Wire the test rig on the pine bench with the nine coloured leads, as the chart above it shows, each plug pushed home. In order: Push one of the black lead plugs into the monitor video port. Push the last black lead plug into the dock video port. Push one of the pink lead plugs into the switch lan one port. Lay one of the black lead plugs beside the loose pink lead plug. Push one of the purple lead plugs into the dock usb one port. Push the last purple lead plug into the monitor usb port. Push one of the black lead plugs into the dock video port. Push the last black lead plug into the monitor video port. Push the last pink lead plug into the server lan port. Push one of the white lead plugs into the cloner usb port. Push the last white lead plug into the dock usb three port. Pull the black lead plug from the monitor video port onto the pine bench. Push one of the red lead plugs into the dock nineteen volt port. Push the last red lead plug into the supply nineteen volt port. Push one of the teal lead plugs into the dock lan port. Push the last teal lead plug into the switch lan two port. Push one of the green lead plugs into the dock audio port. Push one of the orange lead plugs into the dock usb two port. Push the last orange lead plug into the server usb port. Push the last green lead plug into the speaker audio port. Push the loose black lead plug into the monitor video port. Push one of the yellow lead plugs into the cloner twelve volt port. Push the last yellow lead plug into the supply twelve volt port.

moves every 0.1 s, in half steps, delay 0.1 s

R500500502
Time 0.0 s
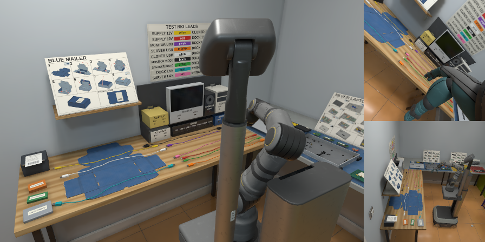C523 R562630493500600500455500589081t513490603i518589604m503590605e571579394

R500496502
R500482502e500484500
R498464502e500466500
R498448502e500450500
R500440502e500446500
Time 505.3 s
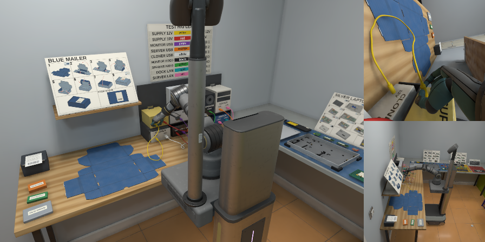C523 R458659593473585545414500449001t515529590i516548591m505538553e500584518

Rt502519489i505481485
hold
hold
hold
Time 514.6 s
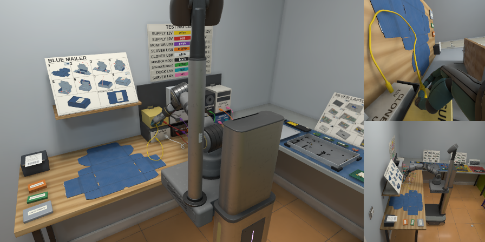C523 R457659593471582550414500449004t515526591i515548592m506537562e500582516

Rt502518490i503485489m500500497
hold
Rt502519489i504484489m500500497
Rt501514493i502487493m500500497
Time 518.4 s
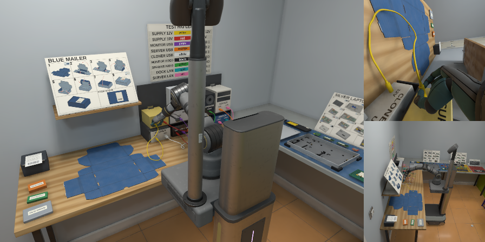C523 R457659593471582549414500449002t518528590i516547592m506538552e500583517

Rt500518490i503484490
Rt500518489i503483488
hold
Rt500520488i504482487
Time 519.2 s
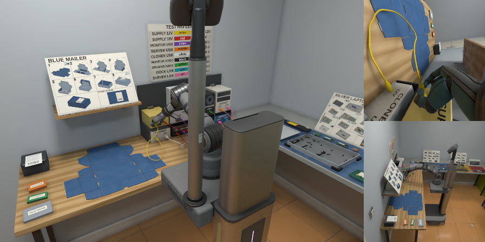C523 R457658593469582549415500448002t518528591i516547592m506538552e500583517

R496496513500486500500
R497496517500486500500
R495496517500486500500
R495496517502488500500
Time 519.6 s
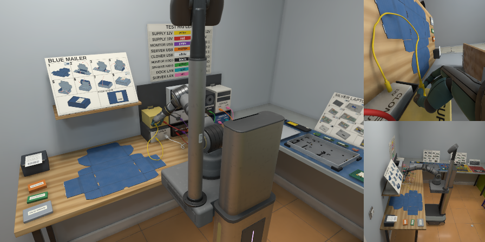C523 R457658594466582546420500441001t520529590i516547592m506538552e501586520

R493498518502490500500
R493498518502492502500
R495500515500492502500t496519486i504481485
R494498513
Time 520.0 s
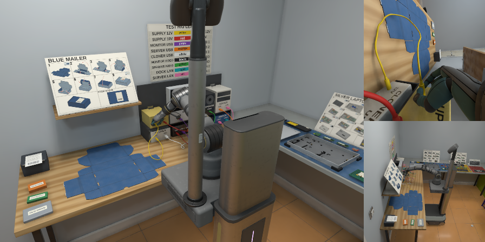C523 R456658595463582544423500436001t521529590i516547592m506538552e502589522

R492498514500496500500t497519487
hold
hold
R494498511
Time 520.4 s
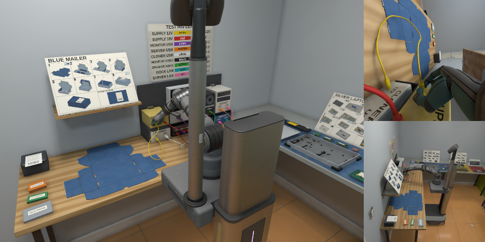C523 R456658595462582543424500435001t521529590i516547591m506538552e502591522

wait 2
R497498507
R498498502t498515491i503485490
R500498500t499505497i501494497
R502498498t500499500i500501500
Rt500499500
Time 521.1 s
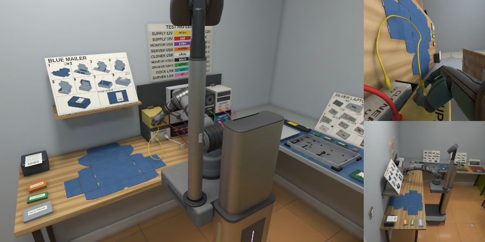C523 R456658595462582543424500435001t521529590i516547592m506538552e502589522

Rt500498500i500502500
Rt500498500i500502500
Rt499494501i499507500m500500502
Rt496494501i499507500m500499505
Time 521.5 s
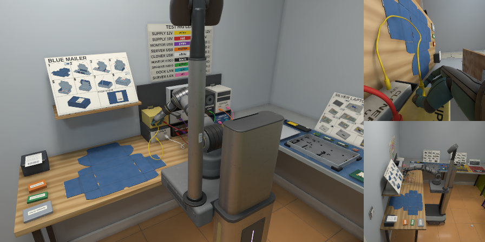C523 R456658595462582543424500435006t521525590i516551592m506538553e502589522

Rt495497500m500498506
Rt495500500m500499506
R502496500m499500505
R504484497
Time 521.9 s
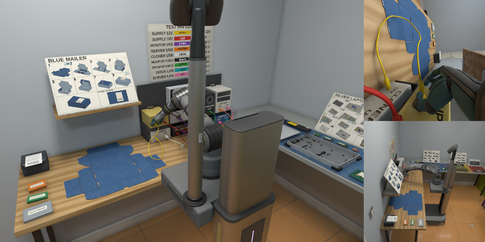C523 R456658595462582543424500435011t516523591i515556592m506536560e502589522

R507468493t499500500
R513448483m500500501
R523436469
R537440445
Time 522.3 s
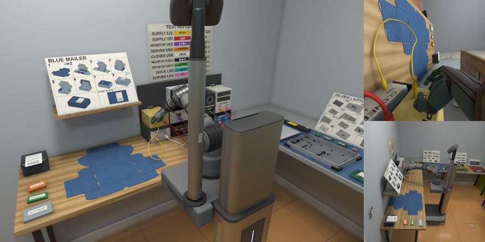C523 R458650592462582544424500435011t515523591i515556592m505536562e502583518

R550454418
R561468396
R566474389
R564476393
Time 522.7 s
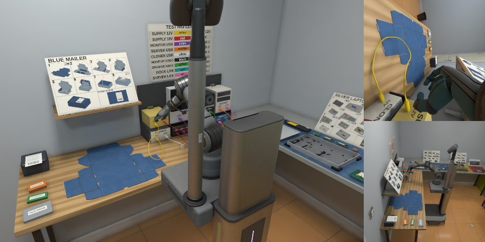C523 R469643574462581544424500435011t515523591i515556592m505536562e506567506

R556480405
R544486427
R530492450
R516494477
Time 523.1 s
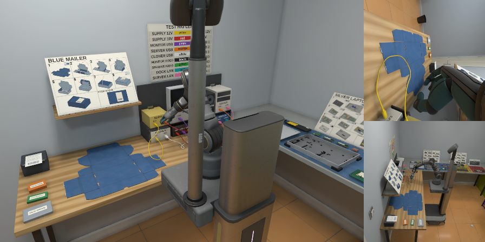C523 R476640562462581544424500435011t515523591i515556592m505536562e513558495

R506498491
hold
hold
hold
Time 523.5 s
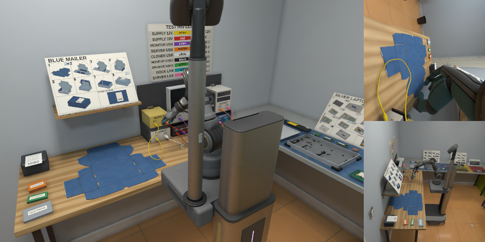C523 R477640561462582544424500435011t515523591i515556592m505536562e514557494

hold
hold
hold
hold
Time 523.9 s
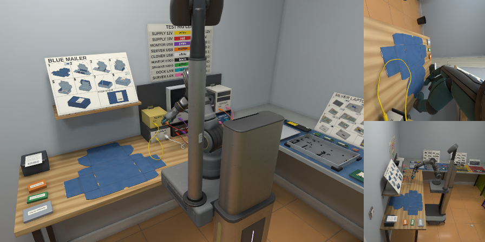C523 R477640561462582543424500435011t515523591i515556592m505536562e514557494

hold
hold
hold
hold
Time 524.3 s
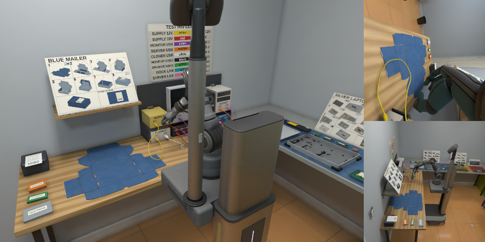C523 R477640561462582543424500435011t515523591i515556592m505536562e514557494

done
